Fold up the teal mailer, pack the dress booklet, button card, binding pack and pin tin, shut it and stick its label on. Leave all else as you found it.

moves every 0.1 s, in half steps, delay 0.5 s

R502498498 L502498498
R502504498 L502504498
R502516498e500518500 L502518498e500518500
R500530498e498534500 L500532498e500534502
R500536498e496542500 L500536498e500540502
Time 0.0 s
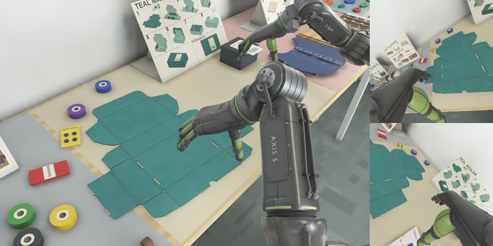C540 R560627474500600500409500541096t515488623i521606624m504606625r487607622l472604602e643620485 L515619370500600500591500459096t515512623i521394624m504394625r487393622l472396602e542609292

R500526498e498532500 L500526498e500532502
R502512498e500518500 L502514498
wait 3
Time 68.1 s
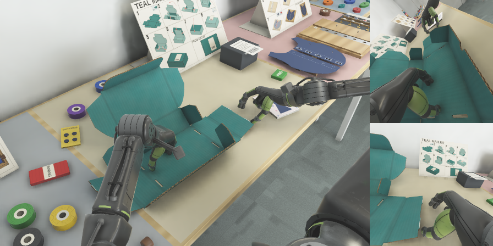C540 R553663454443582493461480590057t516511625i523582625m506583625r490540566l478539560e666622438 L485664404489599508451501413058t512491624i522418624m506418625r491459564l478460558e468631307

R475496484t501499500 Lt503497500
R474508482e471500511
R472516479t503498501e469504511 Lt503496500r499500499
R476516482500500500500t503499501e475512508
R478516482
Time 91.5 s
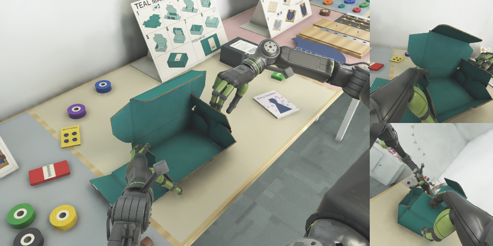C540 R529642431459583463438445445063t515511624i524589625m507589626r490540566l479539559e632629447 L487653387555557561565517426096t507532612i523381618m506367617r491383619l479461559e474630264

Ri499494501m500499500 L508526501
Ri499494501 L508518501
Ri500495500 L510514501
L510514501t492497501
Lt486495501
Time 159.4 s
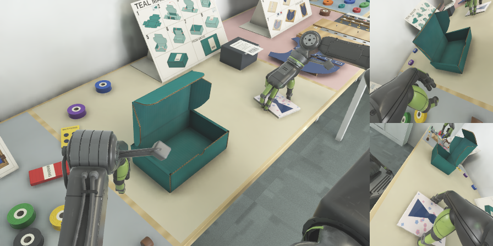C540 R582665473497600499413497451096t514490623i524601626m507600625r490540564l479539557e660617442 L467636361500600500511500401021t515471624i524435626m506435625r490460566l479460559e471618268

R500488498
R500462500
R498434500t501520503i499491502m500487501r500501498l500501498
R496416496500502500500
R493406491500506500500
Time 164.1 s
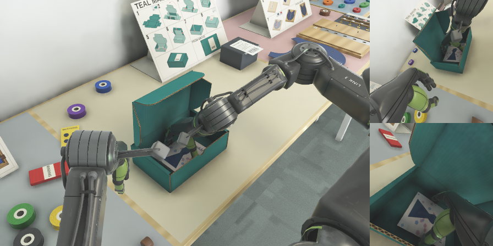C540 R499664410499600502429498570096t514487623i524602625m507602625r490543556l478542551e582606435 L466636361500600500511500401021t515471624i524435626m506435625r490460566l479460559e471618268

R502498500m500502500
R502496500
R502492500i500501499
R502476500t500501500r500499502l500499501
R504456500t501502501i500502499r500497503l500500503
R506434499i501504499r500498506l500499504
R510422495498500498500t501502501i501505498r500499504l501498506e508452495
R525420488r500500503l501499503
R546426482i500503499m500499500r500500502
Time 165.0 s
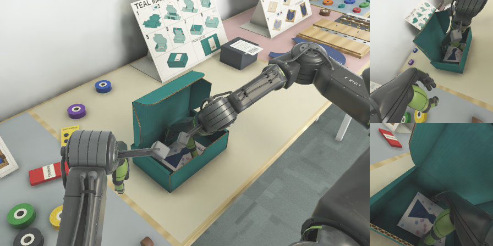C540 R499664410499600501429498570096t514485622i523602626m507607625r490543556l478542551e582605435 L466636361500600500511500401021t515471624i524435626m506435625r490460566l479460559e471618268

R573446490r500500502l500500502
R592464506r500500502
R599480535t500501500r500500502
R597490561r500500502e607504542
R591498578498498498500r500500502l501499501e617512537
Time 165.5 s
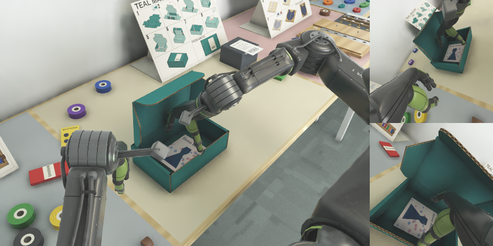C540 R503645408500600501429499570096t515487623i524602626m507607625r490540562l478540557e586594435 L466636361500600500511500401021t515471624i524435626m506435625r490460566l479460559e471618268

R587498586e620518527
R578498591
R572498597
R561498604
R553498609
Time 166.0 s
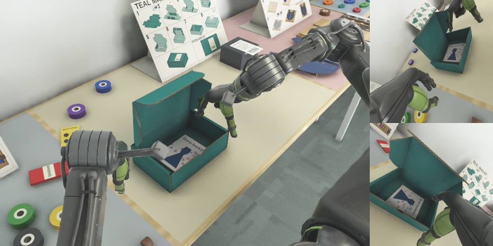C540 R525639414499600501429499570096t515487623i524605624m507606625r490540565l478540559e605593443 L467636361500600500511500401021t515471624i524435626m506435625r490460566l479460559e471618268

R550498611e571518490
R551498609
R544498594
R535500575
R520498542
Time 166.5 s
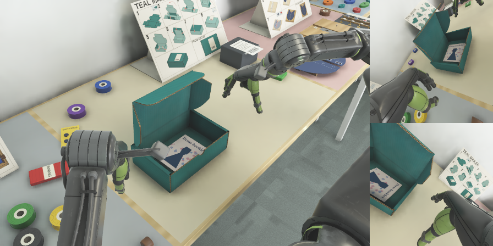C540 R547638443500600500428500569096t515488623i524605624m507606625r490540566l479539560e640601447 L467636361500600500511500401021t515471624i524435626m506435625r490460566l479460559e471618268

R507496513
hold
R500498498
hold
B501507495
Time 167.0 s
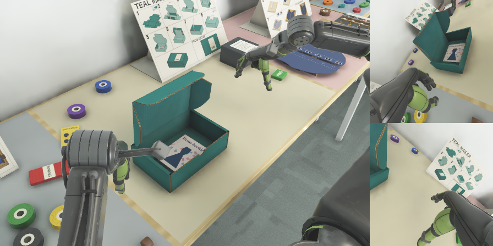C540 R558639468500600500428500570096t515488623i524605624m507606625r490540566l479539560e651605445 L467636361500600500511500401021t515471624i524435626m506435625r490460566l479460559e471618268

B503519487
B506532479
B508544472
B510553466
B511558462
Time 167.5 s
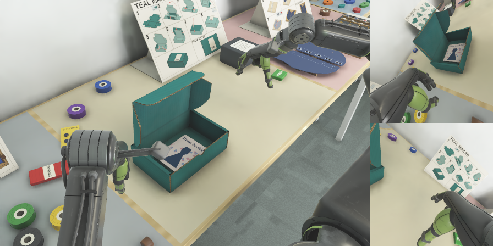C540 R558638469500600500428500570096t515488623i524605624m507606625r490540566l479539560e651605445 L467636361500600500511500401021t515471624i524435626m506435625r490460566l479460559e471618268

B512560461
B511558461
B511554463
B509547468
B507538475
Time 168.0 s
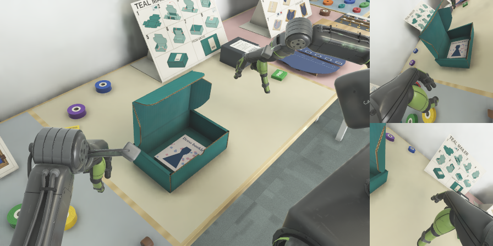C540 R553638460500600500435500576096t515488623i524605624m507606625r490540566l479539560e642605424 L451636362500600500501500400021t515471624i524435626m506435625r490460566l479460559e442618269

B505526483
B502512492
hold
hold
hold
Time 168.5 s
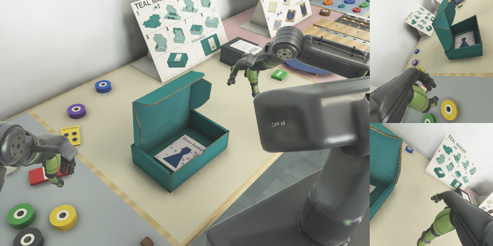C540 R545638449500600500446500584096t515488623i524605624m507606625r490540566l479539560e630605403 L431636366501600500487500401021t515471624i524435626m506435625r490460566l479460559e412618276

hold
hold
hold
hold
hold
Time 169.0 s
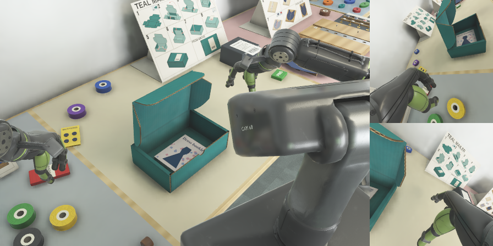C540 R545639448500600500448500586096t515488623i524605624m507606625r490540566l479539560e628605401 L429636367500600500485500401021t515471624i524435626m506435625r490460566l479460559e409618276

Lt500502501i500497501m500502499
Lt500512502i499485502m499511491
Lt500527502i497471502m499521473
Lt500535499i494466498m500518462
Lt501530497i495474496m501508462
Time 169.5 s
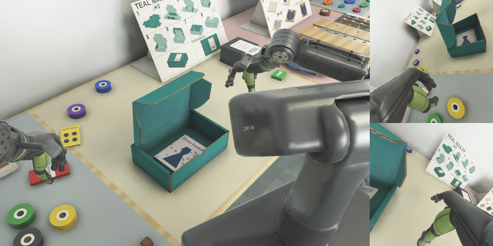C540 R544638448500600500448500586096t515488623i524605624m507606625r490540566l479539560e628605401 L429636367500600500485500401021t515471624i524435626m506435625r490460566l479460559e409618276

Li494487496m501502476
Lt500507498
Lm500501496
Lm500500498
L494498520498492500500
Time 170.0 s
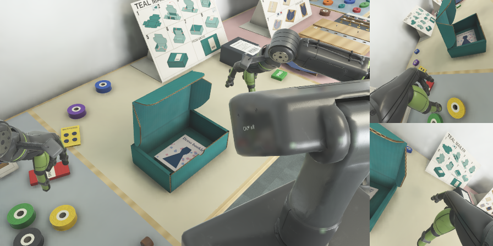C540 R544638448500600500448500586096t515488623i524605624m507606625r490540566l479539560e628605401 L429636367500600500485500401049t515495627i521407628m505455599r490460566l479460559e409618276

L484498549496480500500
L475498576494470499500
L469500596492462499500
L467500603492458499500
L467498603494458501500
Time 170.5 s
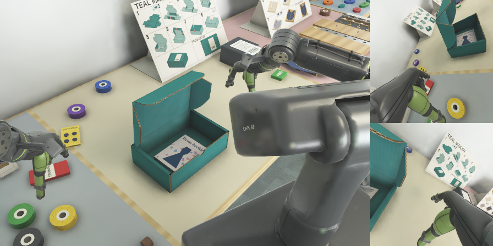C540 R544638448500600500448500586096t515488623i524605624m507606625r490540566l479539560e628605401 L428636367500600500486500401072t515512623i515394624m506457575r490460566l479460559e408619278

L467496603494458501500e527478605
L467496603492458501500
L470498592494462501500
L475498578496468502500
L482498549498478502500
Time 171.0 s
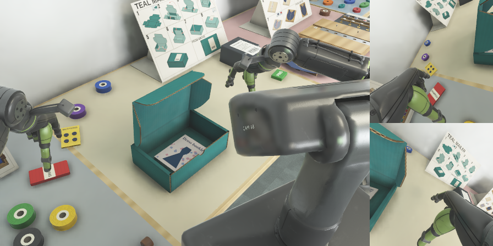C540 R544639448500600500448500586096t515488623i524605624m507606625r490540566l479539560e628605401 L421636391503600493517492402072t515512623i515394624m506457574r490460566l479460559e411618305

hold
hold
hold
L498498498
hold
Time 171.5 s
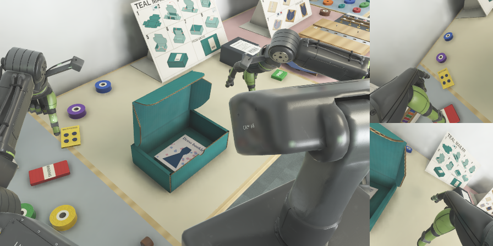C540 R545639448500600500448500586096t515488623i524605624m507606625r490540566l479539560e628605401 L414636414507599488547486413072t515512623i515394624m506457574r490460566l479460559e420613327

L498506502
L491532511
L484560521
L480582524
L482586522502498500500
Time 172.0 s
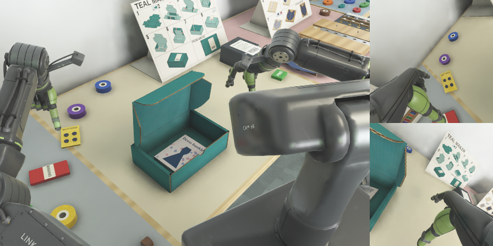C540 R545638448500600500448500586096t515488623i524605624m507606625r490540566l479539560e628605401 L413636416507599488550486415072t515512623i515394624m506457574r490460566l479460559e422612329

L489576513
L496556504e500522498
L500538500
L502524498
L512512501
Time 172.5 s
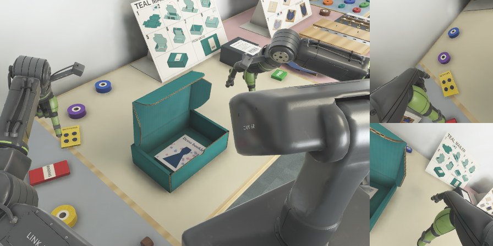C540 R545638448500600500448500586096t515488623i524605624m507606625r490540566l479539560e628605401 L409651421507599488550486415072t515512623i515394624m506457574r490460566l479460559e424619332

L522502506
L529500511
L529500513
L531500511
L532500507
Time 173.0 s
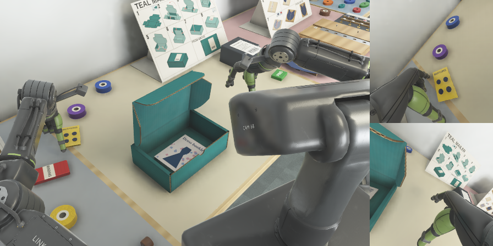C540 R545638448500600500448500586096t515488623i524605624m507606625r490540566l479539560e628605401 L409663423507599488551487415072t515512623i515394624m506457574r490460566l479460559e424624332

L532500505i501501501
L532498503
L532498499
L531500495i501502501
L531500493
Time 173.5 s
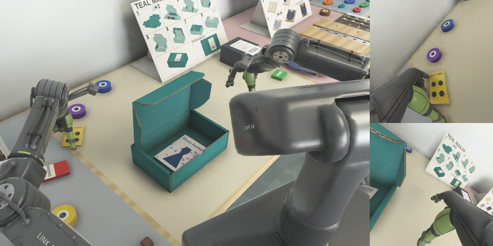C540 R545638448500600500448500586096t515488623i524605624m507606625r490540566l479539560e628605401 L416663426507599489551487415072t515512623i514394623m506457574r490460566l479460559e426624335

L529500489i501502501
L529500485
L523494486i501502501
L509474493500498498500
L494452499502492500500e500470504
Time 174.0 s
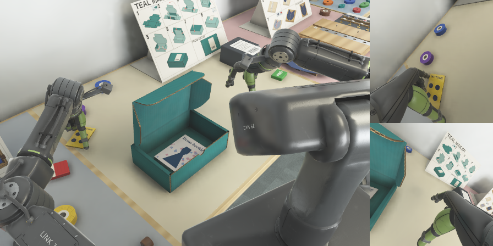C540 R545638448500600500448500586096t515488623i524605624m507606625r490540566l479539560e628605401 L425663426506599489551487415072t515512623i515394623m506457574r490460566l479460559e427625335

L488428501508480505500i500499500
L488418499511470509500i499499500
L488420499513464511500
L492436499511466511500
L496464500505482507500
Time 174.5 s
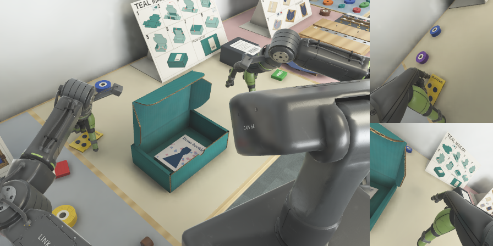C540 R545639448500600500448500586096t515488623i524605624m507606625r490540566l479539560e628605401 L430660424507599489552487416071t515512623i516396624m506457574r490460566l479460559e426623334

hold
L498498498500500500500
hold
hold
hold
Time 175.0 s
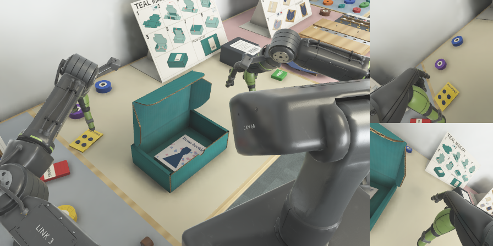C540 R545638448500600500448500586096t515488623i524605624m507606625r490540566l479539560e628605401 L427642425500600500574500433071t515512623i515395624m506457574r490460566l479460559e427615336

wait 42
L500502498500498500500t500499500i500502500
L500518500500490500500t500489501i500516500
L500534500500482500500t500489501
L500546500500480500500t500487500i500509501
L500548500502480500500t500494501i500507501
L500548500500484500500t501482501i501517499m500500497r500500498l500500498
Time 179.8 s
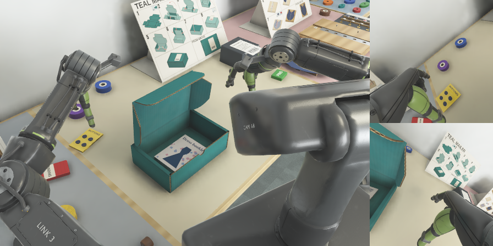C540 R545638448500600500448500586096t515488623i524605624m507606625r490540566l479539560e628605401 L427641425500600500574500433071t515512623i515395624m506457574r490460566l479460559e427615336

L500546500500488500500t500497500i500501500m500499500r500500501l500501500
L500542500500492500500t500490499i500505500m500500499r500500499l500500499e504516500
L500534498t497506498i499490499m500500502r500500501l500500501e502510502
L500530498500498500500t498505499l500500501
L500526496t499507499i500493499m500500501
